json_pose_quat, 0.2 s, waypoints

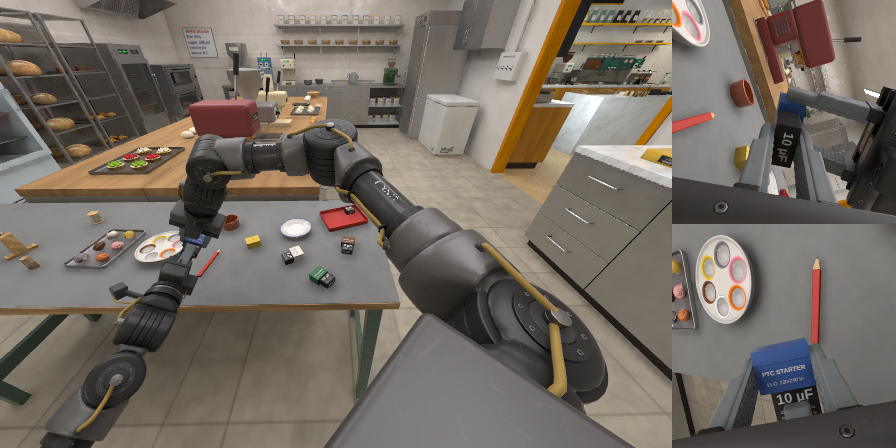R 725 -141 988, 51 22 -84, -54 -67 -50, 44. L 693 -114 978, 78 -63 0, -31 -39 86, 19. Camera 111 -63 1392, 56 -58 -59, -72 -69 0
{"right": {"position": [0.725, -0.141, 0.988], "rotation": [0.201, -0.891, 0.352, -0.204], "gripper": 0.044}, "left": {"position": [0.693, -0.114, 0.978], "rotation": [0.536, 0.697, 0.127, 0.459], "gripper": 0.019}}

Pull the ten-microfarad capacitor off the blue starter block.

{"right": {"position": [0.725, -0.141, 0.987], "rotation": [0.201, -0.891, 0.351, -0.204], "gripper": 0.034}, "left": {"position": [0.691, -0.114, 0.979], "rotation": [0.537, 0.697, 0.127, 0.459], "gripper": 0.000}}
